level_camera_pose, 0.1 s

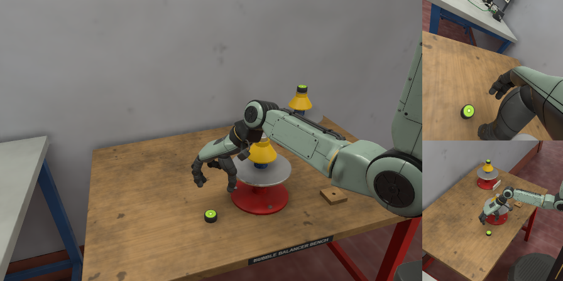R -7 550 688, 1 100 0, -91 1 42, 71, tips 19 11 148, 31 101 150, 8 101 150, -13 48 79. Base. Camera 669, -2 51 86, 100 4 0
R498637422501600500409501542071t500500500i500500500m500500500r500500500 B500500500

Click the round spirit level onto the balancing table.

R498640422500600500408500539071
